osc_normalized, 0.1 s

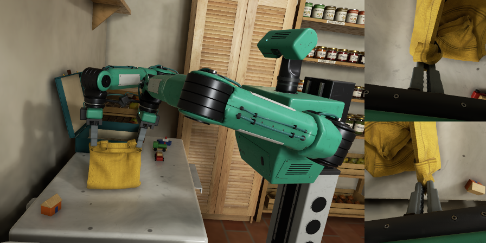R 699 -72 163, 0 0 -100, -4 100 0, 7. L 549 -73 161, 17 1 -98, 4 -100 0, 7. Base. Camera 653 824 473, -26 -94 -24, -96 24 11

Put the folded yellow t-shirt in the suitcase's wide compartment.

[0.004, -0.088, -0.028, 0.000, 0.000, 0.000, 0.87, 0.001, -0.086, -0.029, -0.003, -0.012, 0.000, 0.86, 0.000, 0.000, 0.000]
